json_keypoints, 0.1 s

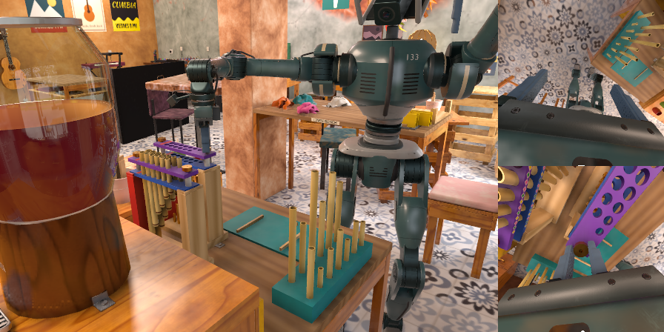R 492 -491 311, 0 0 -100, -92 -40 0, 25. L 492 162 612, 0 0 -100, 0 -100 0, 110. Base. Camera 1423 -69 615, -90 -28 -34, -29 96 -2
{"right": {"points": [491.2, -490.7, 430.5, 512.1, -481.6, 310.6, 470.9, -499.5, 310.5]}, "left": {"points": [491.6, 162.1, 732.4, 491.5, 97.1, 612.4, 491.6, 227.1, 612.3]}, "base": [0.0, 0.0, 0.000]}

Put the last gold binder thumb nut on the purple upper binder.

{"right": {"points": [491.2, -490.5, 429.6, 511.5, -492.1, 309.6, 471.7, -489.0, 309.5]}, "left": {"points": [491.7, 161.9, 732.3, 491.7, 96.9, 612.3, 491.7, 226.9, 612.3]}, "base": [0.0, 0.1, 0.000]}
